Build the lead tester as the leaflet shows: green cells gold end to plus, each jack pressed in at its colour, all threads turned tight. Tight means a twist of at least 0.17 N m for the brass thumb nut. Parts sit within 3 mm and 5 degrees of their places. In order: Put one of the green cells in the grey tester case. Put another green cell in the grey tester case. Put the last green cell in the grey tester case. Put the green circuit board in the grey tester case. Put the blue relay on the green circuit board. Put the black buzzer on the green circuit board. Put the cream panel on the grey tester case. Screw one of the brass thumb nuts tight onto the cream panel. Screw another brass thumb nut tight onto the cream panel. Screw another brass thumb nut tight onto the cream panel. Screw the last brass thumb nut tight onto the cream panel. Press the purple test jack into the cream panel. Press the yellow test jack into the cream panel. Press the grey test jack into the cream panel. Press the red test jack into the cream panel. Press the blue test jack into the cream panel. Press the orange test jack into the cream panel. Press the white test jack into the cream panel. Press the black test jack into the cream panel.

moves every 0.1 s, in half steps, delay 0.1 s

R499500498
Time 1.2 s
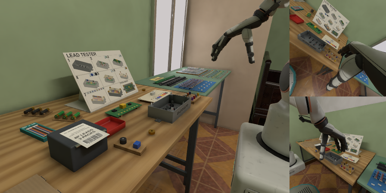C518 R606516458500600500415500552136t521485675i530648677m506649678r482650673l460647646e600428351

Ri499500500m500498500
Ri497500500m500473498r500485502l500497502
Ri494500500m501437479r501441491l502469509
Ri493500499m502423446r502416458l509424494
Rm503445439r503430424l510414454
Rm502477457r501468434l506445436
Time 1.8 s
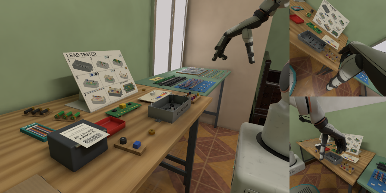C518 R606517458500600500415500552103t521484675i523646677m507573640r484573646l466588650e600428351

Rm501495484r501494466l501486452
Rm500498491r501500492l500501478
Ri499501500m500500493r501501497l501502491
R486498496t500506501i500496500
R465498494500498500500t500511501i500490500
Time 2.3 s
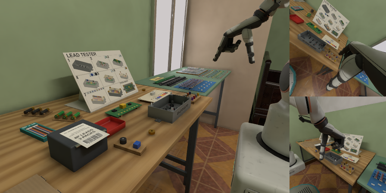C518 R606517458500600500415500552097t521484675i521644678m509562606r486557594l469555586e600428351

R440498490500496500500t500513501i500488500
R420498487501494502500t500513500i500489500
R404500484501492502500t500512500i500488500
R398500481503492501500t500512500i500488500
R395498480501492502500t500513500i500489500
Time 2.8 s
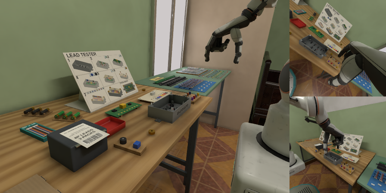C518 R586517455500600500412500548067t522505676i522624678m509562605r486557594l470556585e596428344

R395498483502494503500t500512500i500488500
R395498483502494503500t500511500i500488500
R394498481502492503500t500510500i500488500
R395498483502492503500t500510500i500488500
R395498483500492504500t500510500i500488500
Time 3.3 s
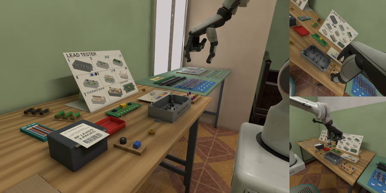C518 R557517450500600500409500541040t522522677i522605678m509562605r486557594l470556585e596428340

R395498483500492504500t500510500i500487500
R395498483503492505500t500510500i500487500
R395498483503494505500t500510500i500494500
R395498483500494504500t500511500i500494500
R393498484500492504500t500511500
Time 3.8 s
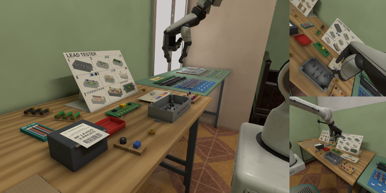C518 R528516445499600501406499535016t522538677i522589678m509562605r486557594l470556585e595428344

R395498483503492505500t500507498i501488497m500500499r500500499l500500498
R396498482503492505500t499500500i500499500m500500501r500500501l501500500
R397498484500494504500t500502499i500498499m500500501r500500501
R394498486500494504500t500501501i499505501m500500501r500500501
R393500484500492504500
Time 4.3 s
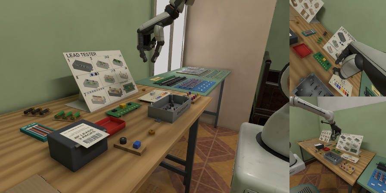C518 R498516440498600501404498528005t521546676i523583677m509562606r486557594l470556585e588429352

R395498483501492506500
R395498483503494505500
R396498485502494503500
R396498485500492504500
R397498484500492504500
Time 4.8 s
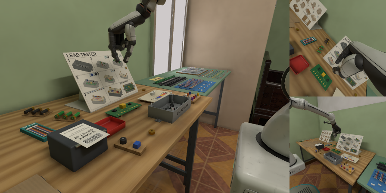C518 R469517435497600501402497521005t522547677i522585678m509562606r486557594l470556585e575433362

R400498484500494504500
R410496486501494506500
R423496488501494506500
R441496492
R459498495502498503500
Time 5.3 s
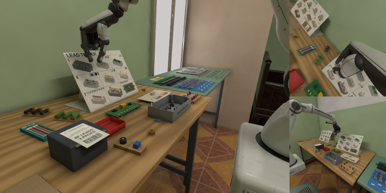C518 R444517431495600501401495515005t522547677i522585678m509562606r486557594l470556585e561439368

R476498497
hold
R501498502499500503500
hold
hold
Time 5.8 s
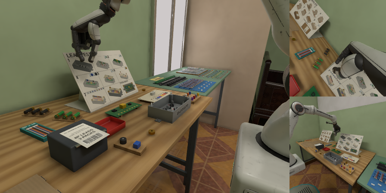C518 R439516430494600501401494514005t522547677i522585678m509562606r486557594l470556585e560440368

B503504500
B512513500
B523525500
B532533500
B535537500
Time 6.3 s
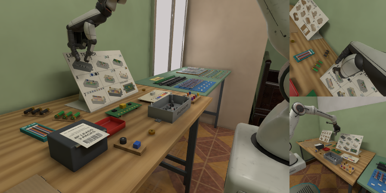C518 R430516428493600501401493514005t522547677i522585678m509562606r486557594l470556585e547440365

B533535500
B526528500
B516517501
hold
hold
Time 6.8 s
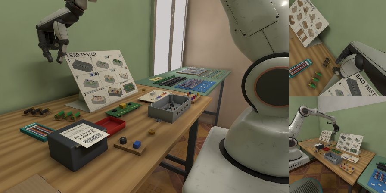C518 R409517422494600501401494514005t522547677i522585678m509562606r486557594l470556585e530440360

hold
hold
hold
hold
hold
